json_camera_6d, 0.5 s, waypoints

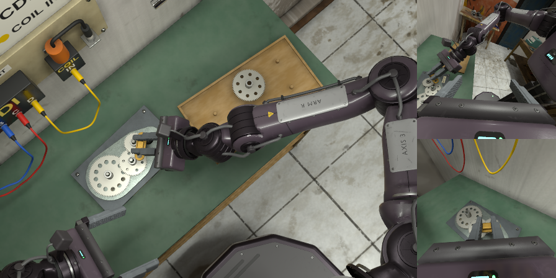R -154 12 1277, -81 2 59, 11 -98 18, 19. L -132 179 1041, 80 -28 52, 54 71 -45, 110. Camera 1366, 0 -18 -98
{"right": {"position": [-0.154, 0.012, 1.277], "rotation": [-0.580, -0.209, -0.787, 0.106, -0.978, 0.181], "gripper": 0.019}, "left": {"position": [-0.132, 0.179, 1.041], "rotation": [0.242, -0.648, -0.722, 0.544, 0.707, -0.452], "gripper": 0.110}}

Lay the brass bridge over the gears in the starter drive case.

{"right": {"position": [-0.177, 0.022, 1.284], "rotation": [-0.583, -0.202, -0.787, 0.094, -0.979, 0.181], "gripper": 0.000}, "left": {"position": [-0.132, 0.179, 1.041], "rotation": [0.242, -0.647, -0.723, 0.544, 0.707, -0.451], "gripper": 0.110}}
